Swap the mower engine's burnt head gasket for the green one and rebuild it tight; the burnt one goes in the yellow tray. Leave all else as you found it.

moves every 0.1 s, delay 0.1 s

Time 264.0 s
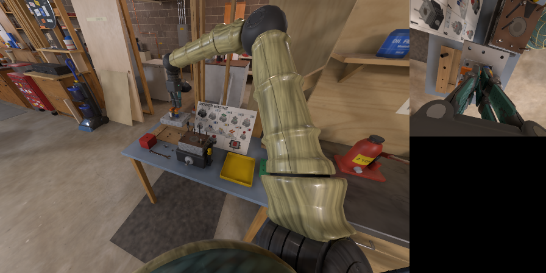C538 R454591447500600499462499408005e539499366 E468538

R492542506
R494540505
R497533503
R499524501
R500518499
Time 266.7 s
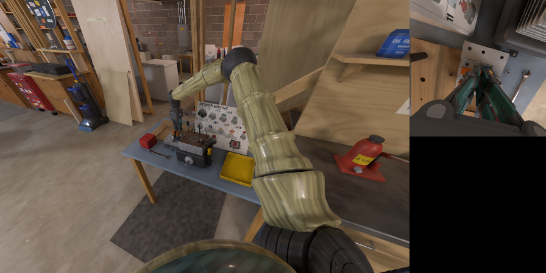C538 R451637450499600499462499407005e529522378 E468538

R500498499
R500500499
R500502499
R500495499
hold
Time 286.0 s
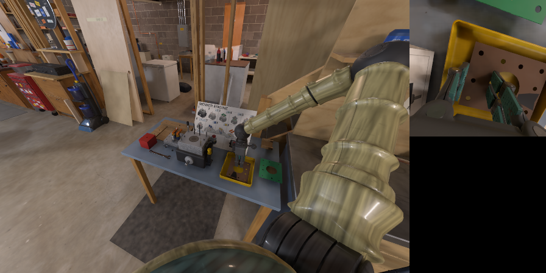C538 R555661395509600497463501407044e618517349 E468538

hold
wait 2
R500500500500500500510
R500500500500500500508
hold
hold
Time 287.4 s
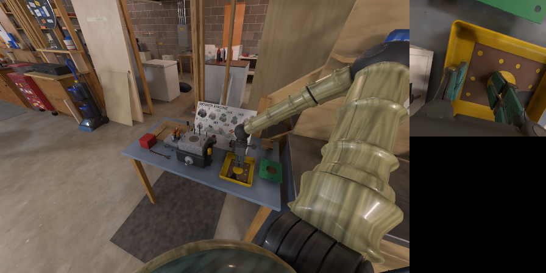C538 R555661394509600497463501407053e618517349 E468538

hold
hold
R501482498501500500505
R506466494e498468479
R519466483500500501500e490452470
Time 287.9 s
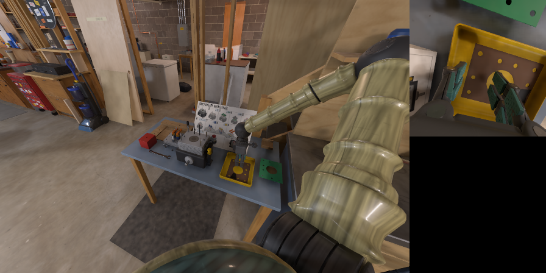C538 R555656394509600498463502407058e618514347 E468538

R533476472500500502500e483445465
R539482469501500503500e478446464
R542483469501500503500e471448467
R543485468501500502500e461452473
R543485468501500502500e457457477
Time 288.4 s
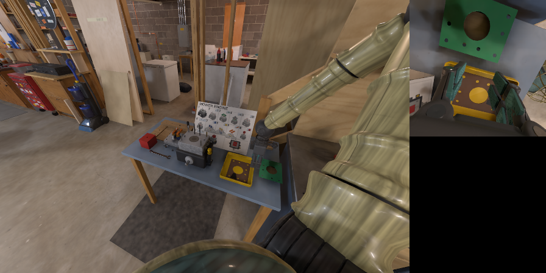C538 R572645381505600499463501407058e608486330 E468538

R539485470500500502500e462467481
R536487472500500502500e469476485
R529491479e478484490
R514495490500500500500e488492497
hold
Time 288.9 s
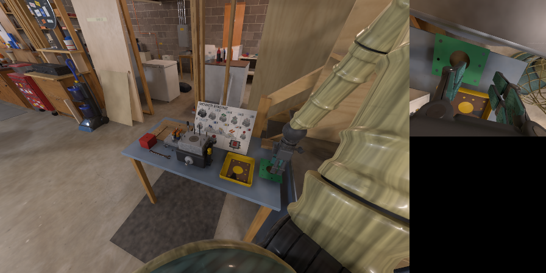C538 R594638365500600501462501407058e591470319 E468538

hold
hold
R500500500
R500502500
R500516501
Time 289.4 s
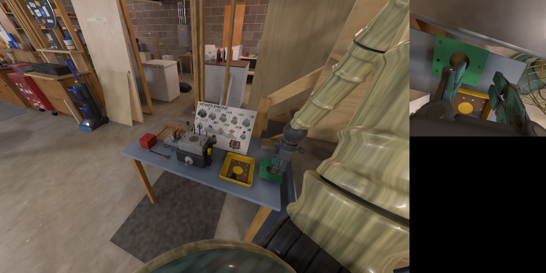C538 R594638365501600501463501407058e590469319 E468538

R500532502
R500537503
R500534502
R500527500
R500521499
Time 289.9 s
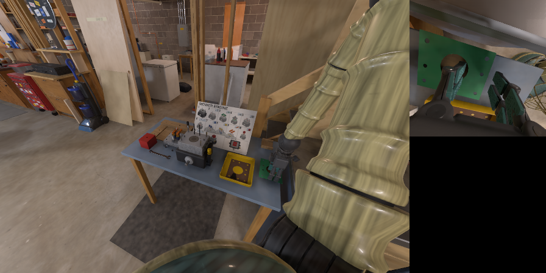C538 R593655366500600500463501407058e590479334 E468538

R500512500
R499503500500500500460
R499499499500500500460
R499498499500500500460
R500499500500500500490
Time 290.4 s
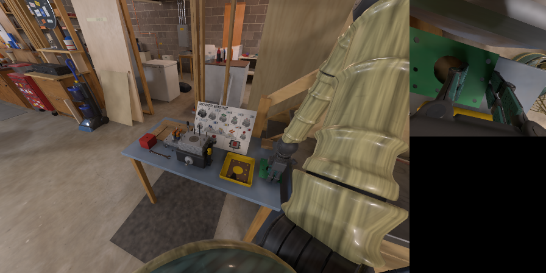C538 R594659366500600501463501407045e590484341 E468538

R500500500500500500490
R500500499500500500490
R499499499
hold
hold
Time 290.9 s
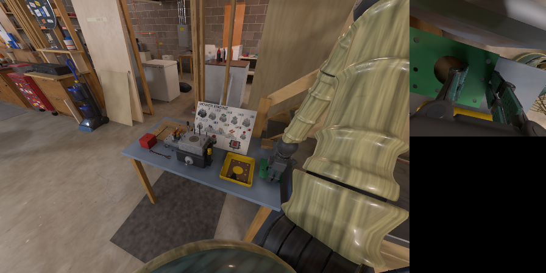C538 R594659366500600500463501407044e591484340 E468538

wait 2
R500481500
R499463500
R499455499
R498455499
R495457502500502500500e488473463
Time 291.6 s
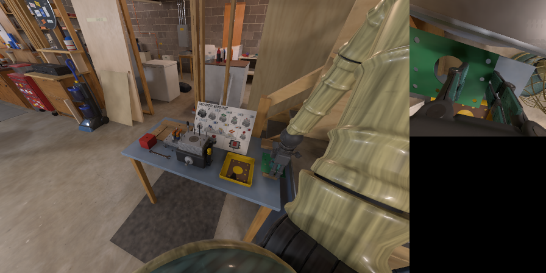C538 R594644366500600501463501407044e591475328 E468538

R489461505500504500500e470474475
R472469511500510500500e458480490
R456476517500516500500
R449481520500518500500
R449483520500518501500
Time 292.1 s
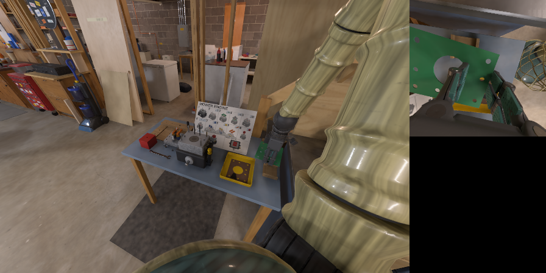C538 R579626372501600501446501416044e573462317 E468538

R449483520500519501500
R449482520500519501500
R448482520500519501500
R448482521501519501500
R448482521501519501500
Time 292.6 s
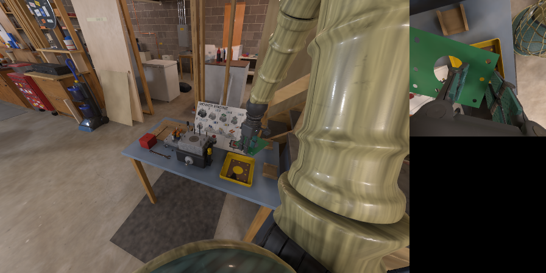C538 R551617383501600500420501440044e546459317 E468538

R448481521500519501500
R449482520500519501500e450503493
R449482521500519501500
R448482521501519501500
R448482521501519501500
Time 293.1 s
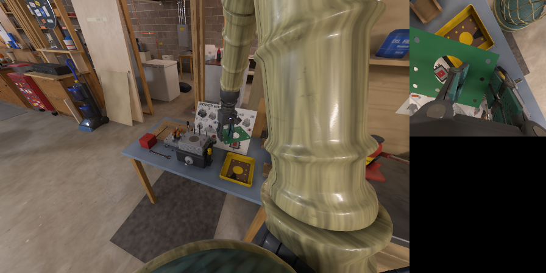C538 R526608392501600500405501469044e518460314 E468538

R449482521500519501500
R448484521500518500500
R447490521500519500500
R447496521500519501500e455522500
R447499521501519501500e463521503
